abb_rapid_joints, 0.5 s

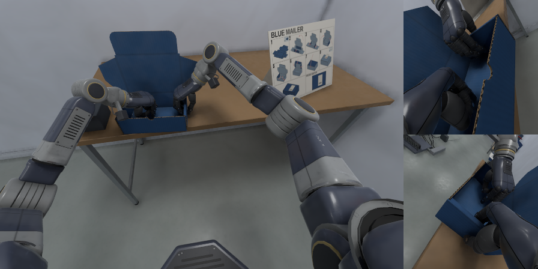R joints 10 86 -67 38 103 -85 -64, 611 -19 829, 0 1 -100, -3 100 1, 4, tips 15 38 124, 19 57 125, 5 56 123, -12 55 120, -28 56 108. L joints 34 66 -55 75 74 -69 -34, 623 121 816, 22 -8 -97, -51 84 -18, 0, tips 21 -44 81, 17 -51 125, 6 -44 74, -10 -40 66, -22 -38 60. Torso joints 380. Base. Head -8 48. Camera 111 -11 1240, 66 -10 -74, -14 -99 0
T_ROB_R: MoveAbsJ [9.5,86.3,-67.0,38.0,103.2,-84.6,-64.5], vmax, fine, tool0;
T_ROB_R: g_MoveTo 3.6;
T_ROB_R: Set_thumb [14.8,37.8,124.0];
T_ROB_R: Set_index [19.2,56.8,124.8];
T_ROB_R: Set_middle [4.6,55.9,122.8];
T_ROB_R: Set_ring [-12.3,54.7,120.5];
T_ROB_R: Set_little [-27.7,56.0,108.4];
T_ROB_L: MoveAbsJ [33.9,66.2,-55.1,75.2,73.5,-68.9,-34.5], vmax, fine, tool0;
T_ROB_L: g_MoveTo 0.0;
T_ROB_L: Set_thumb [21.3,-44.0,80.5];
T_ROB_L: Set_index [16.7,-50.7,125.3];
T_ROB_L: Set_middle [5.9,-43.8,74.1];
T_ROB_L: Set_ring [-10.1,-40.2,66.4];
T_ROB_L: Set_little [-22.1,-38.3,60.1];
Set_torso [380.3];
Set_base [0.0,0.0,0.0];
Set_head [-8.3,47.7];

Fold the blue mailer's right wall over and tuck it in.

T_ROB_R: MoveAbsJ [9.1,86.5,-67.0,37.3,103.2,-84.9,-65.3], vmax, fine, tool0;
T_ROB_R: g_MoveTo 0.4;
T_ROB_R: Set_thumb [12.4,61.8,113.6];
T_ROB_R: Set_index [19.9,41.9,118.5];
T_ROB_R: Set_middle [4.7,48.7,119.4];
T_ROB_R: Set_ring [-12.0,52.1,119.3];
T_ROB_L: MoveAbsJ [33.7,65.9,-55.6,75.0,73.3,-69.1,-34.3], vmax, fine, tool0;
T_ROB_L: Set_thumb [20.8,-43.7,80.3];
T_ROB_L: Set_index [17.3,-46.9,124.3];
T_ROB_L: Set_middle [5.9,-43.8,74.0];
T_ROB_L: Set_ring [-10.2,-40.2,66.3];
T_ROB_L: Set_little [-22.1,-38.3,60.0];
Set_base [40.1,46.0,0.0];
Set_head [-8.1,47.7];
